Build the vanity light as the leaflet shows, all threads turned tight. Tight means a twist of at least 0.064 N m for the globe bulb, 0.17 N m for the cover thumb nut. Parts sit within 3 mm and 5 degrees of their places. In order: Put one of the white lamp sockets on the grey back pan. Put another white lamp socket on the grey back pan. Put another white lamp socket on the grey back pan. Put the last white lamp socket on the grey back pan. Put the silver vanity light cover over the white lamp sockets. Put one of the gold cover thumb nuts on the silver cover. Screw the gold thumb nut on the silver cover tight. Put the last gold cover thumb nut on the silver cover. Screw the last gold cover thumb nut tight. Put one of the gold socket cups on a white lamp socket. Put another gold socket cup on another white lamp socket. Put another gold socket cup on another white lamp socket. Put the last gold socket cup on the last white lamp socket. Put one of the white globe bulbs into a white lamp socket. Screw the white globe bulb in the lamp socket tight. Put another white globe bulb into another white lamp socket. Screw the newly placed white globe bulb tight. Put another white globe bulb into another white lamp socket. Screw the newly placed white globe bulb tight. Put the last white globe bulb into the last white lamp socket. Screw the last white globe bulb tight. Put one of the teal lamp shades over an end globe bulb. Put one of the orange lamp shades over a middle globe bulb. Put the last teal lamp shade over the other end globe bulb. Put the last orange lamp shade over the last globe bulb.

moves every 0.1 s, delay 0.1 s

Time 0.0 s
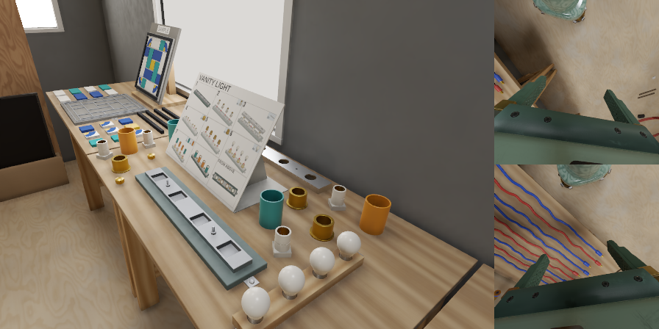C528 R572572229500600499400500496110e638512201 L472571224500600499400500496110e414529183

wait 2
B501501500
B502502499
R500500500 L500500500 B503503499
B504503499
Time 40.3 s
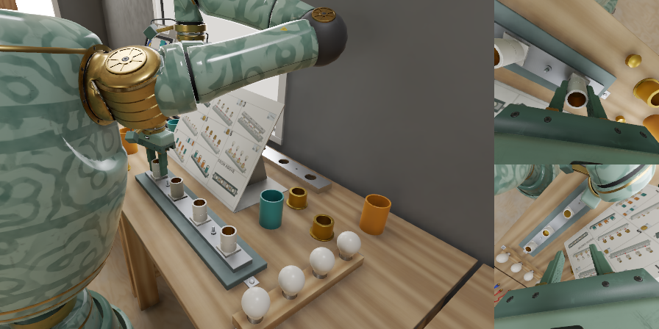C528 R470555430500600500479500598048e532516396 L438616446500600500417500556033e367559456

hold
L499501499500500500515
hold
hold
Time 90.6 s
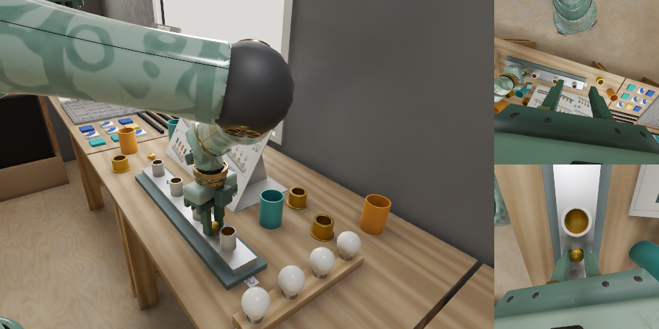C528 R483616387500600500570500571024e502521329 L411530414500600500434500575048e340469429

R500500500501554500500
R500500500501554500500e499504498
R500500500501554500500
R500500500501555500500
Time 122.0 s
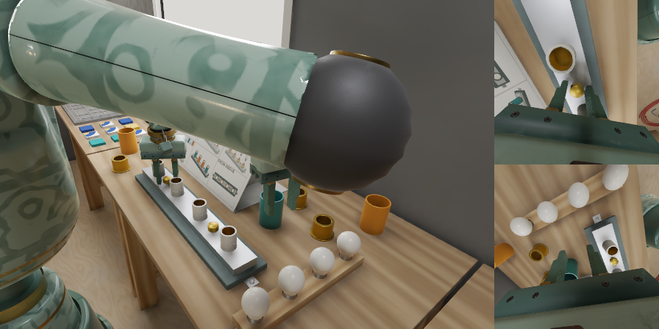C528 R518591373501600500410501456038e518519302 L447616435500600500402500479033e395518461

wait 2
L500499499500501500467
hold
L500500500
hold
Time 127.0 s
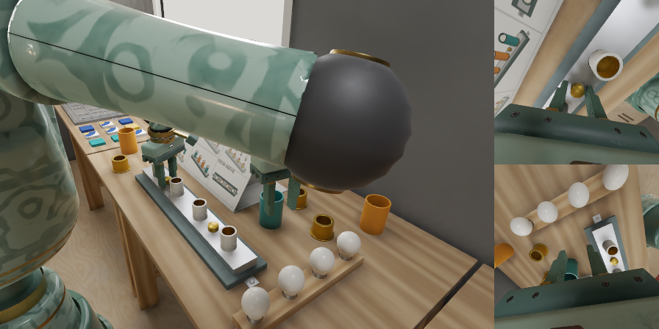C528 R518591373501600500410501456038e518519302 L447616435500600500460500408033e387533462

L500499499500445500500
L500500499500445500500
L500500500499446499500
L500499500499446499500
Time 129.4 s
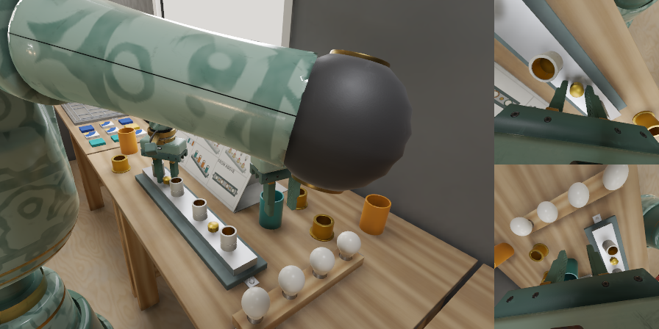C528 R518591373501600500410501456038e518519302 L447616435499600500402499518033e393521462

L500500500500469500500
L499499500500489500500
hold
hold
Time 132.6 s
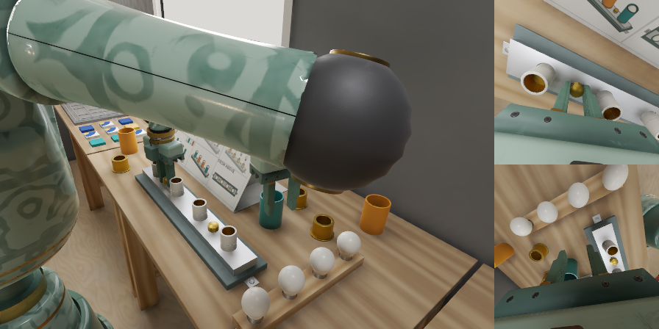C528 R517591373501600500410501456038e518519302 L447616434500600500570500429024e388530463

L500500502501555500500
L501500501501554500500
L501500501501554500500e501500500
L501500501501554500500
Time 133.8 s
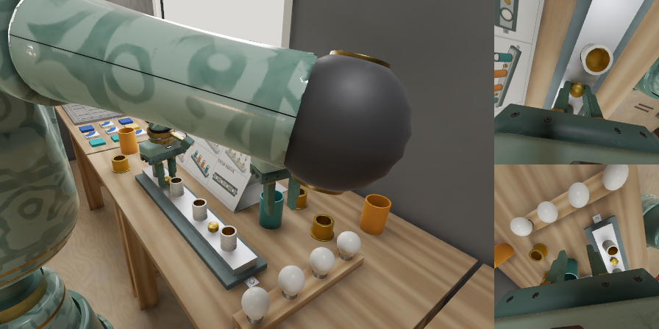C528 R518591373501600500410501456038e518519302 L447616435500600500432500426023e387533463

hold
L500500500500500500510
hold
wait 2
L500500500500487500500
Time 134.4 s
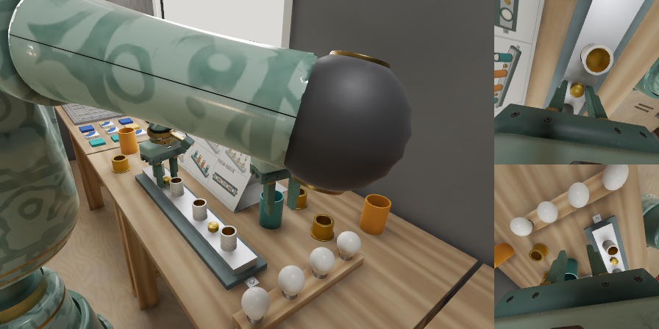C528 R518591373501600500410501456038e518519302 L447617435500600500432500426034e387533463

L500500500500465500500
L500500500500450500500
L500500499500445499500
L501500499500445499500
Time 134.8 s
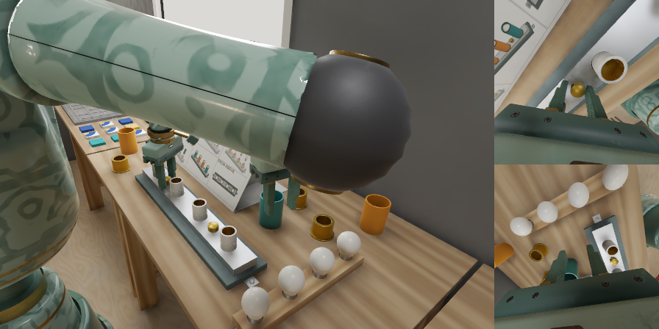C528 R517591373501600500410501456038e518519302 L447617435499600500471500404034e387532463

L500500499500445500500e504494500
L500500500500445500500
L501500500500444499500
L501500500500444499500
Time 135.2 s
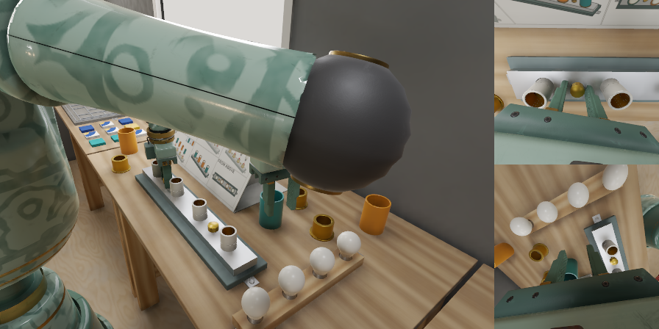C528 R517591373501600500410501456038e518519302 L447617435500600500551500414033e388531463

L500500500500445500500
L499500499499445500500
L499500499499445500500e503494500
L499500499500445500500
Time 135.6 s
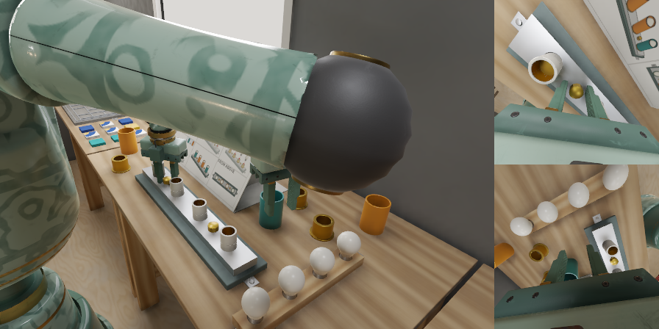C528 R518591373501600500410501456038e518519302 L447617435500600500598500481034e389530463

L500500499500445500500
L500500499500444499500
L500500499500444499500
L500500499499445499500
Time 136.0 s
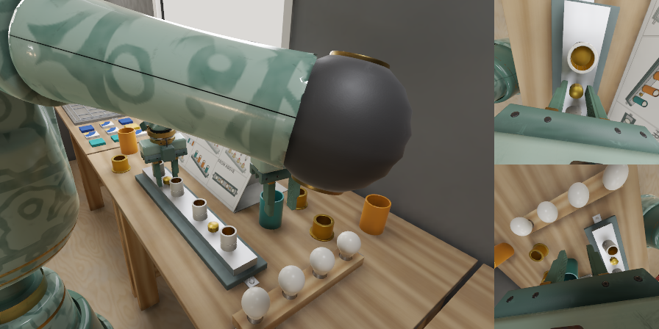C528 R518591373501600500410501456038e518519302 L447616435500600501580500560034e390527463

L501500500499445500500
L501500500500445500500e505493498
L500500500500444500500
L500500500500457500500
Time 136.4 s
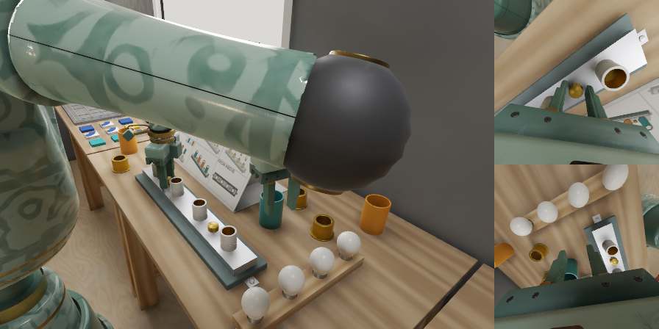C528 R517591373501600500410501456038e518519302 L447617435500600500509500600033e391525462

L500500500500479500500
L500500500500495500466
hold
hold
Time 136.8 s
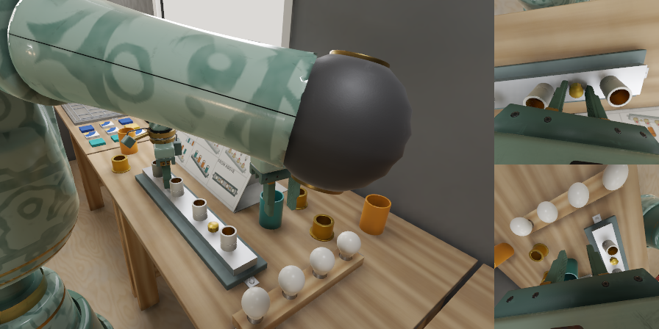C528 R518591373501600500410501456038e518519302 L447617434499600500470500595032e392524462

hold
L500500501501513500500
L500500501501536500500
L500500501500552500500
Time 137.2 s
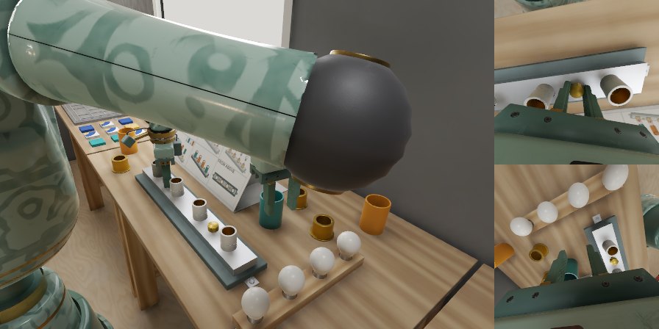C528 R518591373501600500410501456038e518519302 L447617434499600500477500597024e392525462

L500500501500557500500
L500500501501559500500e498503500
L500500501501558500500
L500500501501558500500
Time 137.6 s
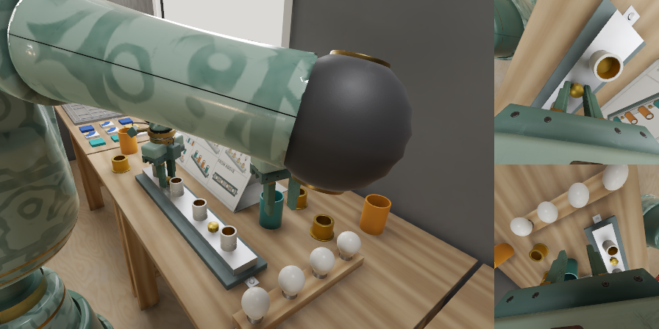C528 R518591373501600500410501456038e518519302 L447617434500600500556500583024e390527462

L500500501501558500500
L500500501501558500500
L500500501501558500500
L500500501501558500500e498501501
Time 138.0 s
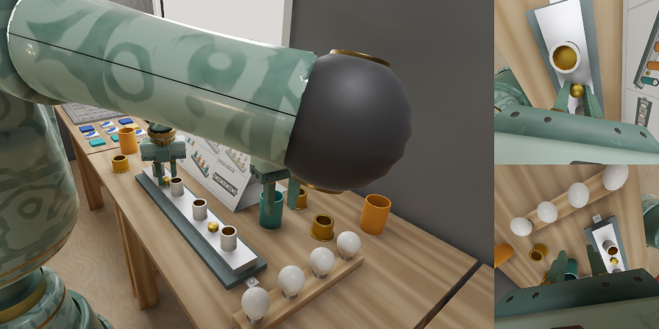C528 R518591373501600500410501456038e518519302 L447617434499600500600501510024e389529462

L500500501501558500500
L500500500500545500500
L499500500500522500500
L499500499500506500500
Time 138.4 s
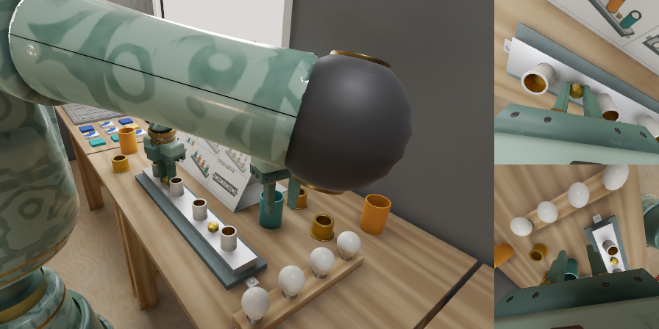C528 R518591373501600500410501456038e518519302 L447617435500600500576500435023e388530463

hold
hold
L498500500500522500500
L498500500500543500500
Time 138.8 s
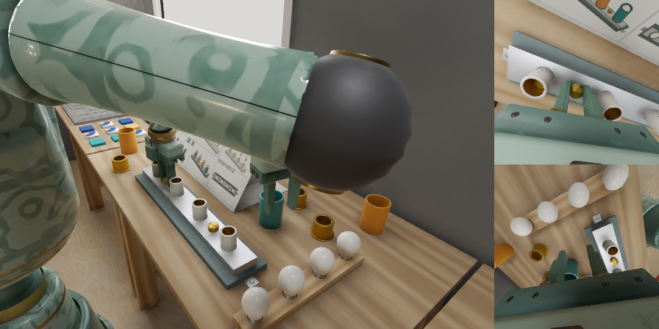C528 R518591373501600500410501456038e518519302 L447617435500600500573500432023e388530463

L499500500501551500500
L499500501501551500500
L499500500500551501500
L499500501501548501500
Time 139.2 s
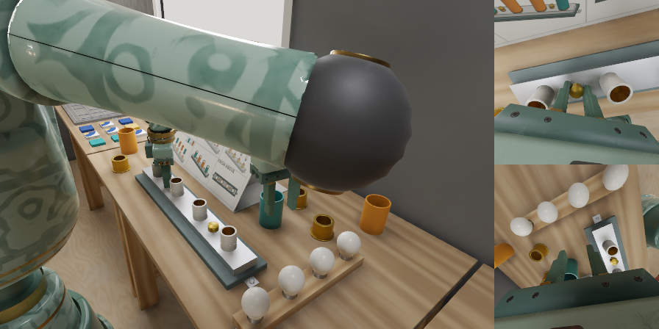C528 R518591373501600500410501456038e518519302 L447617434500600500512500401025e387532463

L500500501501530500500
L500500501500510500500
L499500501
hold
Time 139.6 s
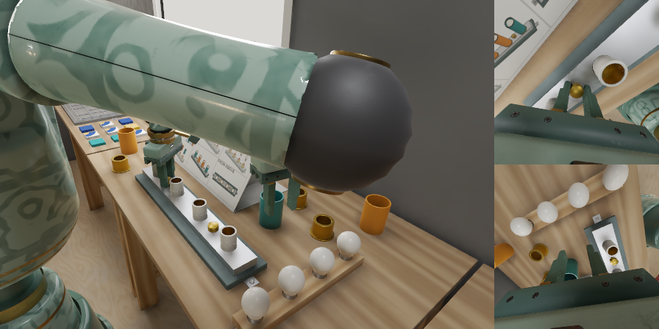C528 R518591373501600500410501456038e518519302 L447617434500600500468500405024e387533462

R501500501500499500534 L499500501500501500514
R505502504500493500500
R511505509500485500500
R518509515500475500500
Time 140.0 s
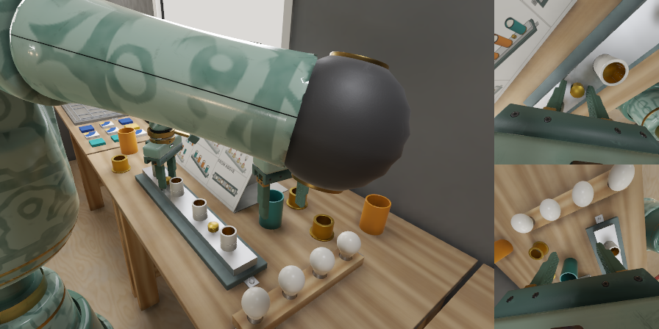C528 R519592375500600500414501450072e518520303 L447617435500600500467500405037e387533462

R524512520500465500500 L500499500
R527512522499459499500 L500492500
R528513523499457499500 L499482501e500485506
R530515525500461500500 L496469507
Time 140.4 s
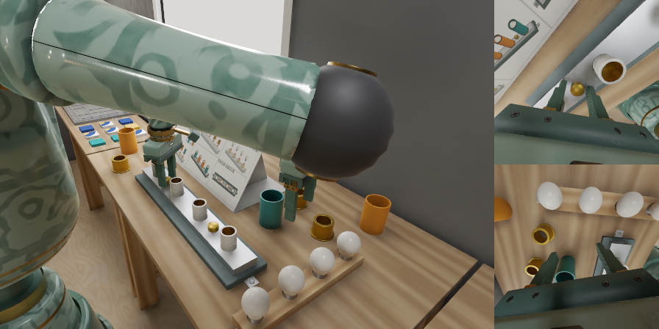C528 R530597383500600500452500413072e520523312 L447614435500600500467500406037e387532463

R533518526500466500500 L493460513
R531520525500467499500 L492458517
R526522521500469499500 L491462518
R517519514501481499500 L493471513
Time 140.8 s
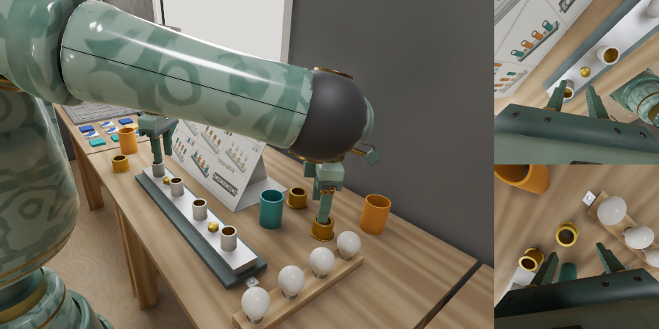C528 R543605394499600499502499400072e520527328 L444598441500600500467500406037e382521468

R509515507501493499500 L496482508
R504508502 L498491504
R501502500500500499500
hold
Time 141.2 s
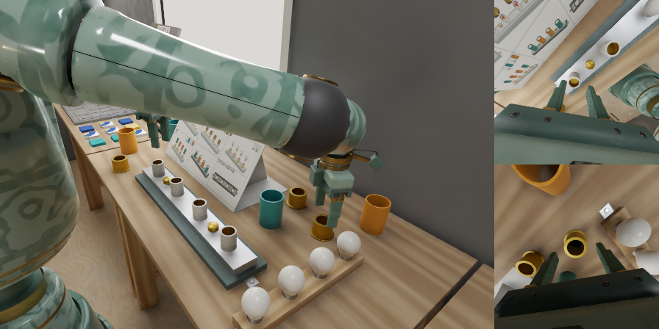C528 R546611397499600500514500401072e519530335 L443591444500600500467500406037e379515471

hold
hold
hold
R500511501
R500521502
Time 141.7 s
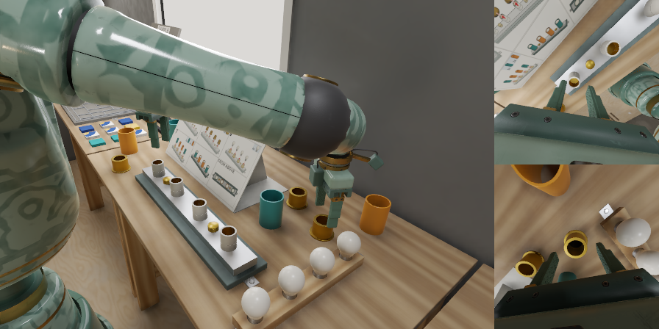C528 R547611397500600500514500401072e519530335 L443591444500600500467500406037e379515471

R499524501
R500520500500500499460
R500512500500500499460
R500503500500500500460
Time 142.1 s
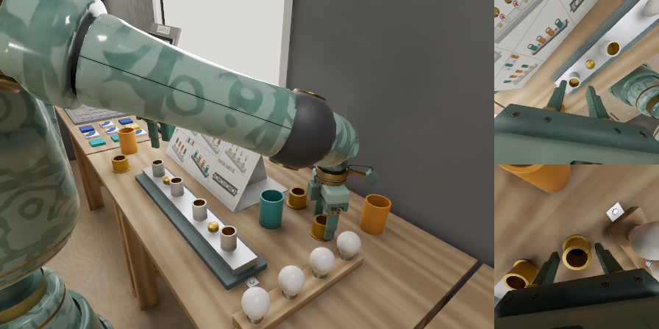C528 R546621398500600500514500401051e517535339 L443591444500600500467500406037e379515471

R499500500501500500490
R499499500501500500490 L500499500
R498492499500500500490
R495483497500498500500
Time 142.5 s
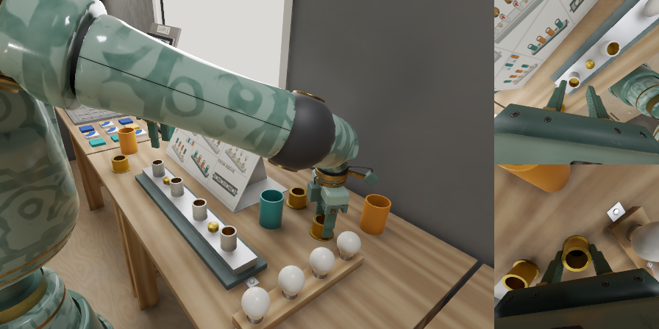C528 R546621398500600500514500401047e516536339 L443591444500600500467500406037e379515471

R485476490500487500500
R472475484500475500500
R461476477499467501500
R454478474499462501500
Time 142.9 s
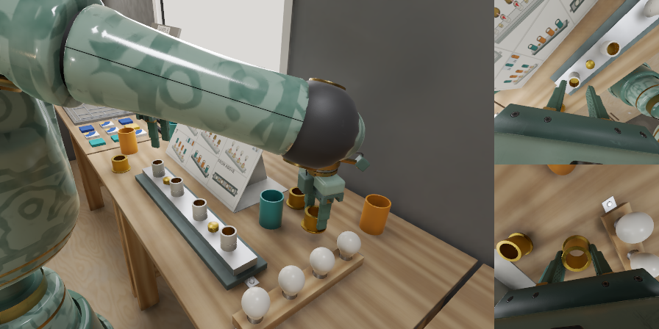C528 R538611393501600501538500408047e519530329 L443591444500600500467500406037e379515471

R452479473499458501500
R453479473499457501500
R453480473499461501500
R455480474499465501500
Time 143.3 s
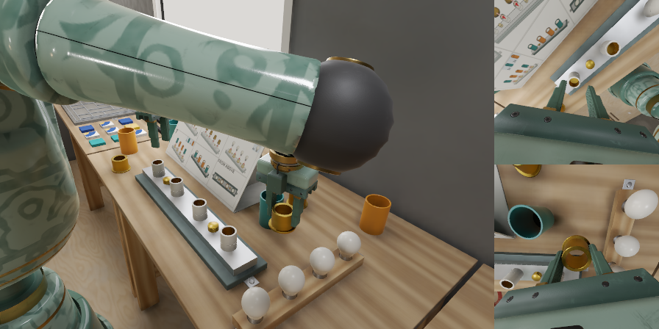C528 R518602381501600501585499447047e520522314 L443591444500600500467500406037e379515471

R458483476499466501500e497487481
R464487480499468501500e498488485
R474495486500479501500
R485503492500491500500
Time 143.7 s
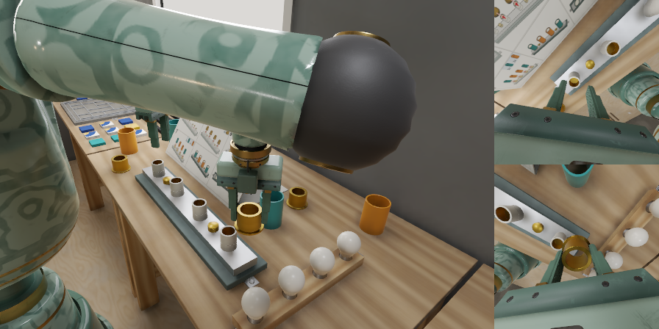C528 R502595371500600500600500492047e519517305 L443591444500600500467500406037e379515471

R493504496499497500500
hold
hold
R497502505500500504500
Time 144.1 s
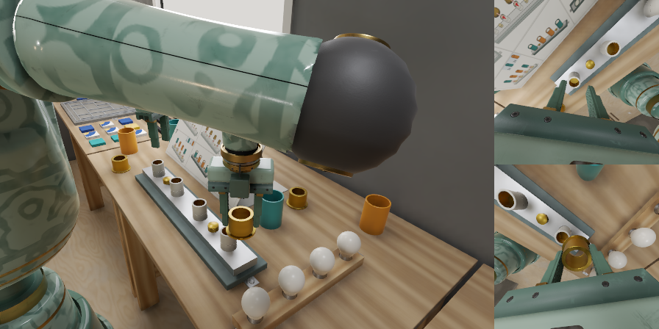C528 R499597370500600500600500496047e519517304 L443591444500600500467500406037e379515471

R493505510500500508500
R489507513501500511500
R488508514501500512500
R493509509500500508500
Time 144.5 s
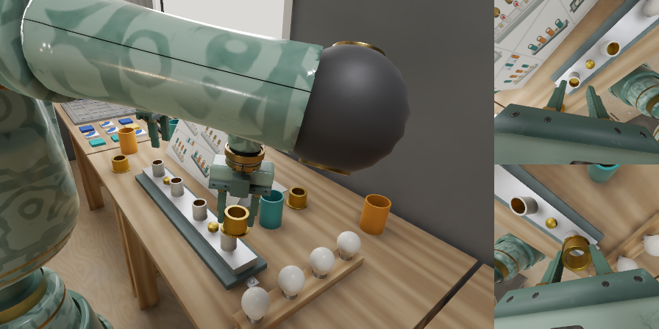C528 R496599374487599500599513496047e519519307 L443591444500600500467500406037e379515471

R497508503
R496506500500500499500
R494503500500500497500
R495502500500500492500
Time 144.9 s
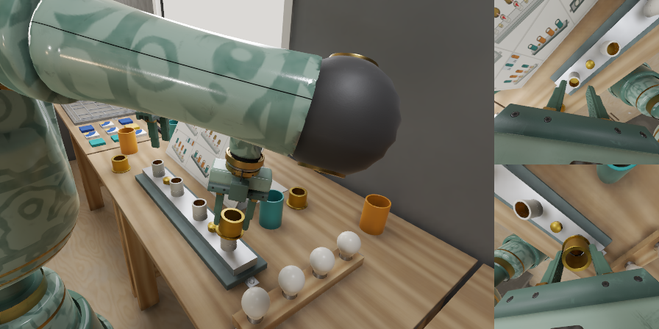C528 R493602376484599499599516496047e520521310 L443591444500600500467500406037e379515471

R498502500500500488500
R499504500500500490500
R500508500500500494500
R501513499499500497500
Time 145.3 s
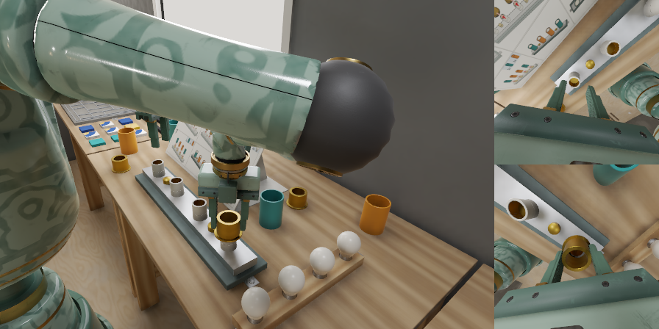C528 R493604376498600500600502496047e520522313 L443591444500600500467500406037e379515471

R500516499
R500516499
R500514500
R500508500
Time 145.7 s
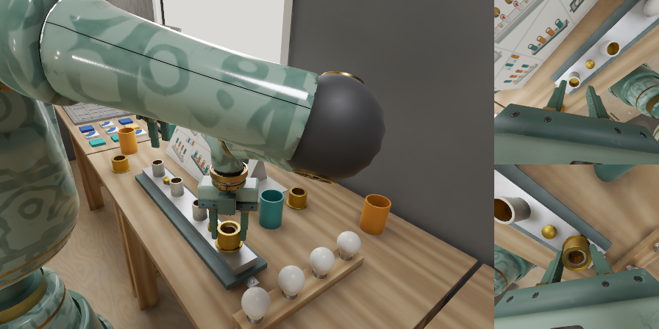C528 R493611375499600498600501496047e520525315 L443591444500600500467500406037e379515471

hold
hold
R500501499500500500514
hold
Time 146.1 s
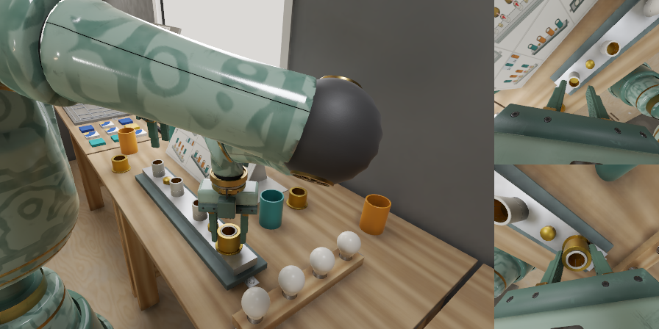C528 R493612376499600499600501496047e520526316 L443591444500600500467500406037e379515471

hold
hold
R499494500500501500500
R499486500500502500500
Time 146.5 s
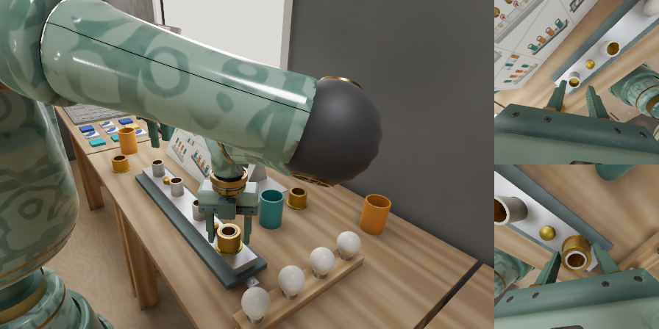C528 R493612375499600499600501496061e520527316 L443591444500600500467500406037e379515471

R505478507501504499500
R515473519502504499500
R525475529503503500511
R532481538504501500500
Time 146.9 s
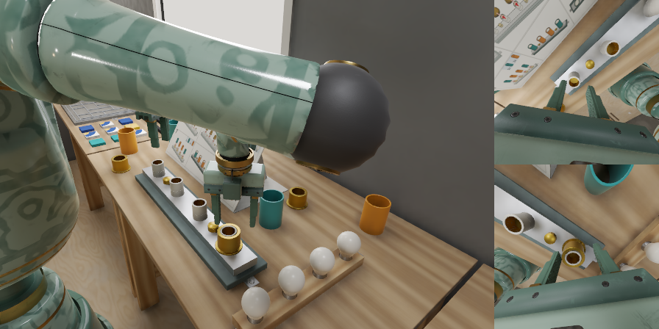C528 R497603381500600501600500491061e520523316 L443591444500600500467500406037e379515471

R535486543505500499500
R537487545506500499500
R537490544506500499500
R537494545506500499500e500499530
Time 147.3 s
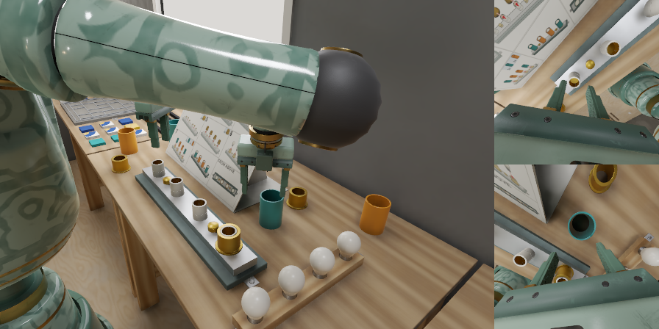C528 R512597400500600509600501490072e521522324 L443591444500600500467500406037e379515471

R537502544506501499500
R537512543505501498500
R533521538505501498500
R528526532505502498500
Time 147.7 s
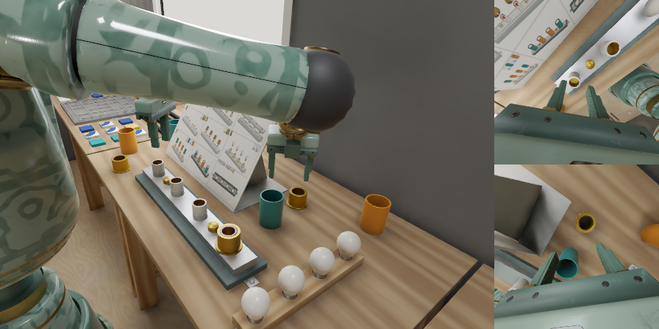C528 R528599419501599516599501489072e520524339 L443591444500600500467500406037e379515471

R520526523
R511521513
R505514505501500499500
hold
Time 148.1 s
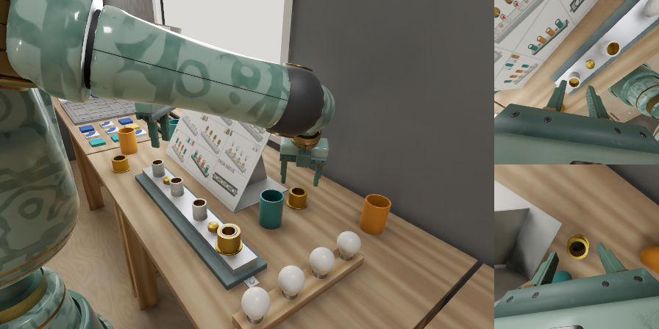C528 R535609428502598519599501488072e515530352 L443591444500600500467500406037e379515471

hold
hold
hold
hold
R499512500
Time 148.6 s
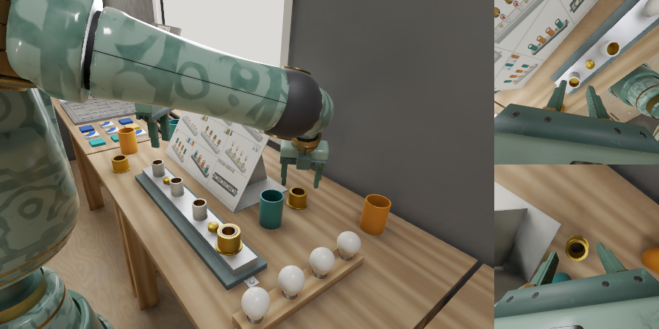C528 R535610428502598520599500488072e515531352 L443591444500600500467500406037e379515471

R499523500
R499526500
R499521500500500500460
R499512499500500500460
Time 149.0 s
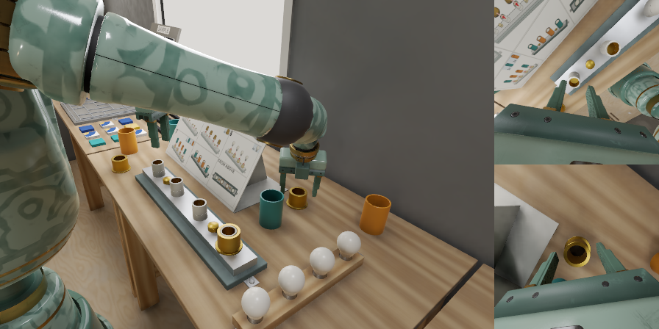C528 R535618429502598520599500488072e512536354 L443591444500600500467500406037e379515471

R500503499500500499460
R500502499500500499490
R500500499500500500490
R500491499500500500490
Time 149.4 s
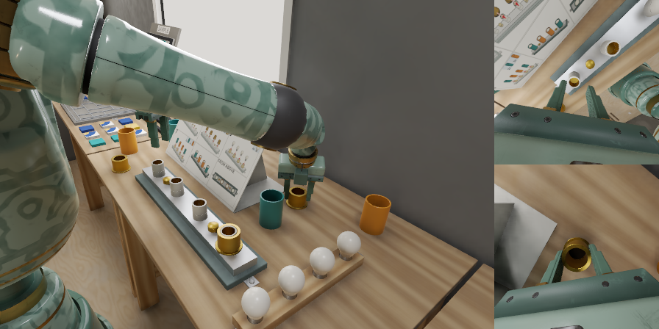C528 R535621429502598520599500488046e511537355 L442591444500600500467500406037e379515471

R500478499
R498460499
R495446497
R489440494500498501500
